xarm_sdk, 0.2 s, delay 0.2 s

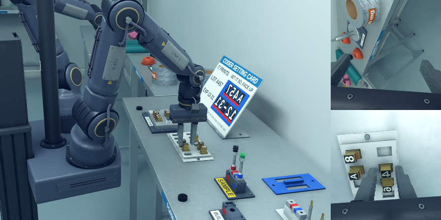R 341 -263 46, 0 0 -100, -98 21 0, 29. L 348 408 209, 58 41 -71, -74 -11 -66, 110. Base. Camera -262 -1289 602, 42 83 -36, 90 -44 4
right.set_servo_cartesian([341.0, -263.0, 46.0, -180.0, 0.0, -101.9])
right.set_gripper_position(225)
left.set_servo_cartesian([347.9, 407.8, 208.6, -136.8, 14.0, -69.0])
left.set_gripper_position(850)
base.move(0.0, 0.0, 0.0)

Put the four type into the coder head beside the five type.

right.set_servo_cartesian([341.4, -263.3, 35.7, -180.0, -0.2, -102.0])
left.set_servo_cartesian([348.1, 408.1, 208.5, -136.8, 14.1, -69.0])
